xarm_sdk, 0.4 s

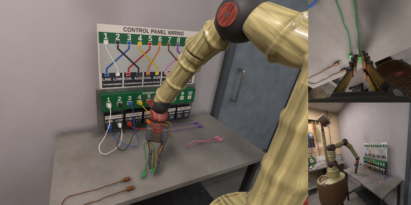R 451 164 52, -18 6 -98, -34 -94 0, 13. Base. Camera -116 371 612, 87 -28 -40, -27 -96 8
arm.set_servo_cartesian([451.3, 164.0, 52.1, 179.9, 11.0, -19.9])
arm.set_gripper_position(82)
base.move(0.0, 0.0, 0.0)

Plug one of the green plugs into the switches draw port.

arm.set_servo_cartesian([468.4, 174.6, 147.6, 180.2, 11.7, -41.5])
arm.set_gripper_position(0)
base.move(0.2, 0.0, 0.0)
